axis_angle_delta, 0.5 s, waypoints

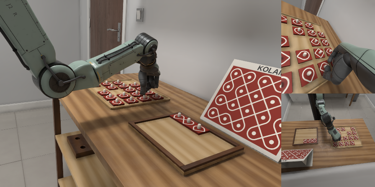R 680 33 32, 0 0 -100, 87 49 0, 6, tips 22 39 129, 24 74 131, 8 52 89, -13 48 80. Base. Camera 13 -619 340, 66 68 -31, 73 -68 7

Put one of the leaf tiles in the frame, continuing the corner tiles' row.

position: -0.1 -0.2 -2.0; thumb: 0.0 0.0 0.0; index: 0.0 0.0 0.0; middle: -0.1 0.0 0.0; ring: 0.0 0.0 0.0
